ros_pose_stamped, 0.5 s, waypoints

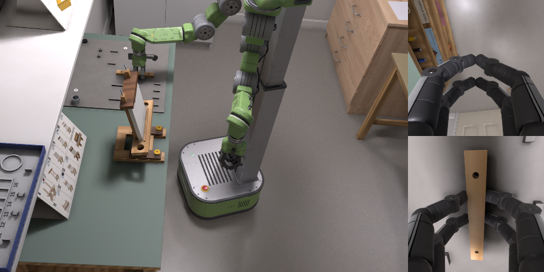R 429 -273 27, -4 -12 -99, 30 95 -12, 18, tips 19 -16 145, 18 18 145, -18 17 146, -18 -16 146. L 240 502 206, 0 0 -100, -88 47 0, 0, tips 19 6 146, 18 -7 146, -18 -7 146, -18 6 146. Base. Camera 786 1432 1579, -27 -60 -76, -95 30 10
right_pose: {position: {x: 0.4287, y: -0.2727, z: 0.0273}, orientation: {x: -0.150, y: -0.987, z: 0.062, w: 0.008}}
right_gripper: {position: 0.0177}
right_thumb: {thumb_x: 0.0188, thumb_y: -0.0158, thumb_z: 0.1455}
right_index: {index_x: 0.0184, index_y: 0.0178, index_z: 0.1453}
right_middle: {middle_x: -0.0184, middle_y: 0.0173, middle_z: 0.1455}
right_ring: {ring_x: -0.0184, ring_y: -0.0163, ring_z: 0.1457}
left_pose: {position: {x: 0.2403, y: 0.5016, z: 0.2062}, orientation: {x: 0.515, y: -0.857, z: -0.001, w: 0.002}}
left_gripper: {position: 0.0000}
left_thumb: {thumb_x: 0.0188, thumb_y: 0.0055, thumb_z: 0.1458}
left_index: {index_x: 0.0184, index_y: -0.0074, index_z: 0.1464}
left_middle: {middle_x: -0.0184, middle_y: -0.0068, middle_z: 0.1459}
left_ring: {ring_x: -0.0184, ring_y: 0.0062, ring_z: 0.1459}
base: {forward: 0.0000, left: 0.0000, turn_left: 0.000}

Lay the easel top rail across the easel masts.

right_pose: {position: {x: 0.5256, y: -0.1624, z: 0.1596}, orientation: {x: 0.001, y: -0.998, z: 0.024, w: -0.058}}
right_gripper: {position: 0.0030}
right_thumb: {thumb_x: 0.0187, thumb_y: 0.0066, thumb_z: 0.1342}
right_index: {index_x: 0.0184, index_y: -0.0147, index_z: 0.1287}
right_middle: {middle_x: -0.0184, middle_y: -0.0152, middle_z: 0.1280}
right_ring: {ring_x: -0.0184, ring_y: 0.0172, ring_z: 0.1274}
left_pose: {position: {x: 0.2405, y: 0.5016, z: 0.2063}, orientation: {x: 0.515, y: -0.857, z: 0.000, w: 0.002}}
left_thumb: {thumb_x: 0.0188, thumb_y: 0.0028, thumb_z: 0.1444}
left_index: {index_x: 0.0184, index_y: -0.0038, index_z: 0.1445}
left_middle: {middle_x: -0.0184, middle_y: -0.0036, middle_z: 0.1440}
left_ring: {ring_x: -0.0184, ring_y: 0.0028, ring_z: 0.1444}
base: {forward: -0.0002, left: 0.0001, turn_left: 0.000}
